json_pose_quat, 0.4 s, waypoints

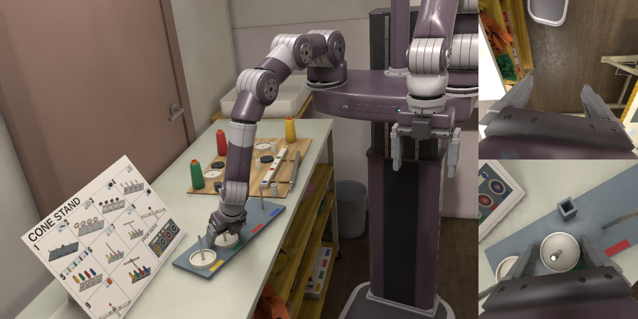R 451 -371 35, -21 -46 -86, -91 41 1, 84. L 458 181 346, 0 0 -100, 0 100 0, 94. Base. Camera 1331 353 795, -74 -53 -42, -52 84 -13
{"right": {"position": [0.451, -0.371, 0.035], "rotation": [0.221, 0.526, -0.810, 0.139], "gripper": 0.084}, "left": {"position": [0.458, 0.181, 0.346], "rotation": [0.001, 0.000, -1.000, -0.001], "gripper": 0.094}, "base": [0.000, 0.000, 0.000]}

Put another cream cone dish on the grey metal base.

{"right": {"position": [0.451, -0.371, 0.058]}}
